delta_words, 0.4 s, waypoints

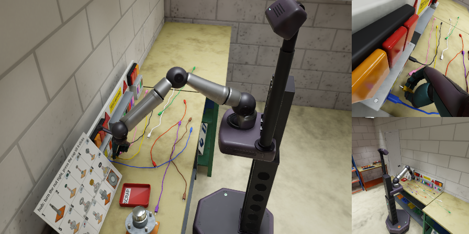R -307 1150 1137, -29 92 -25, 16 30 94, 7, tips 15 36 124, 24 58 125, 7 58 124, -10 43 56, -22 42 51. Base. Camera 2070, 0 62 78, 100 0 0

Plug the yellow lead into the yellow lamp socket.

R left 12 up 2 away 4 tipnear 2 ccw 2 tipright 8 close 7t502522491i497489496m499490495r500500500l500500500 B500500500
